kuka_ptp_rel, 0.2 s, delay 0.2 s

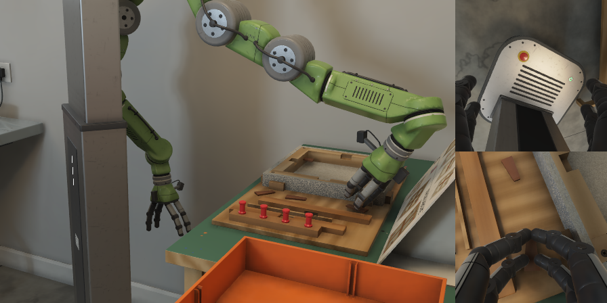R joints 50 29 25 23 63 -139 -18, 376 -479 865, -20 49 -85, 93 38 1, 0, tips 18 -6 146, 18 7 146, -18 11 147, -18 -11 147. L joints -2 -23 -8 71 27 -42 116, 138 153 571, 6 -17 -98, 43 -89 18, 126, tips 18 74 147, 18 -74 147, -18 -74 147, -18 74 147. Torso joints 807. Base. Camera -395 -1419 1308, 41 87 -28, 91 -42 2

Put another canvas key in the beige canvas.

R: PTP_REL {A1 -1.25, A2 -5.33, A3 10.47, A4 -3.01, A5 4.15, A6 -0.61, A7 8.11}
R: GRIP(0.1)
L: PTP_REL {A1 -0.21, A2 0.01, A3 0.02, A4 0.02, A5 -0.04, A6 -0.02, A7 0.26}
